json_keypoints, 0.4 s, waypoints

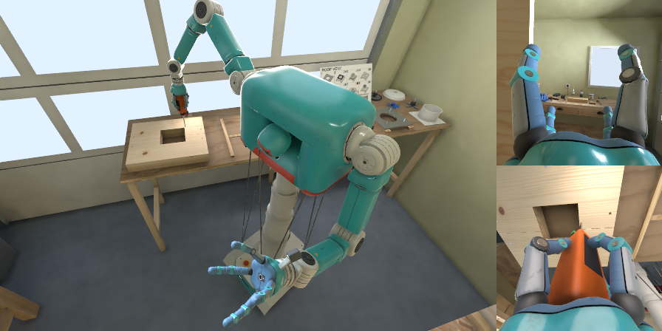R 141 -671 236, 4 -2 -100, -25 97 -3, 35, tips 0 -24 121, 25 0 121, 0 25 121, -23 0 121. L 515 279 419, 83 -24 51, -55 -52 65, 126, tips 0 73 123, 73 0 123, 0 -73 123, -73 0 123. Base. Camera 610 417 910, -47 -53 -70, -76 64 3
{"right": {"points": [136.1, -668.9, 355.9, 148.2, -697.4, 236.8, 134.6, -644.3, 235.3], "thumb": [0.0, -23.6, 121.3], "index": [24.9, 0.0, 121.0], "middle": [0.0, 24.6, 121.1], "ring": [-23.4, 0.0, 121.5]}, "left": {"points": [416.2, 307.6, 357.7, 475.0, 240.9, 466.5, 555.7, 317.5, 371.8], "thumb": [0.0, 72.7, 123.1], "index": [72.8, 0.0, 123.1], "middle": [0.0, -72.8, 123.1], "ring": [-72.8, 0.0, 123.1]}, "base": [0.0, 0.0, 0.000]}

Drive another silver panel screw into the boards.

{"right": {"points": [135.7, -668.8, 356.8, 146.0, -690.1, 237.4, 136.1, -651.4, 236.4], "thumb": [0.0, 7.1, 100.7], "index": [-17.1, 0.0, 89.0], "middle": [0.0, -16.7, 89.7], "ring": [17.3, 0.0, 88.8]}, "base": [-23.2, 4.2, -0.072]}
